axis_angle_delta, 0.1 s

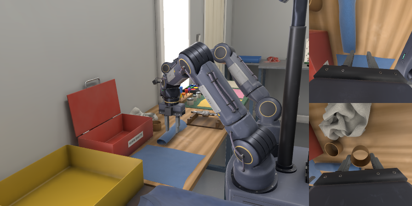R 591 -260 80, 0 17 -99, 0 -99 -17, 58. L 445 0 77, 0 0 -100, -100 0 0, 38. Camera -61 1112 560, 45 -85 -28, -89 -46 -4

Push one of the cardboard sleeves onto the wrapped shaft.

right position: -1.3 -0.7 1.2; rotation: 1.00 -0.01 0.01 8.0; gripper: 5.6
left position: 0.0 -0.1 0.0; rotation: 0.09 -1.00 0.01 0.4; gripper: 4.1
